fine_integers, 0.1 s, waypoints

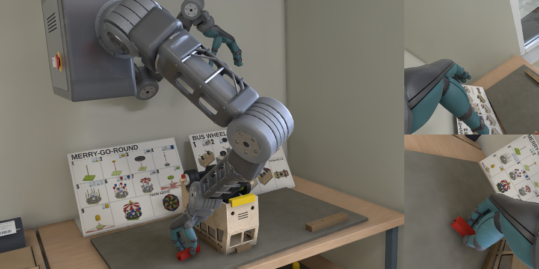R 205 -45 34, 22 10 -97, -42 91 0, 14, tips 15 32 124, 23 61 125, 7 60 125, -10 40 59. L 495 190 552, 0 0 -100, -100 0 0, 96, tips 15 12 123, 21 -106 124, 4 -106 125, -13 -107 122. Base. Camera -235 -1073 589, 43 88 -19, 89 -45 -6
20524,-4542,3443,-6244,28340,724,1360,1548,3195,12412,2342,6121,12480,678,5990,12546,-1005,4039,5906,49532,18997,55204,22220,-22207,-6,9600,1508,1198,12309,2108,-10566,12423,399,-10620,12530,-1253,-10690,12154,0,0,0

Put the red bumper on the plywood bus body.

20802,-4233,6943,-6240,28334,726,37,1606,4394,12055,2284,5754,12397,599,5351,12320,-1006,4085,5805,49544,18953,55124,22222,-22202,-6,9600,1508,1198,12309,2108,-10566,12423,399,-10620,12530,-1253,-10690,12154,-34,-6,1
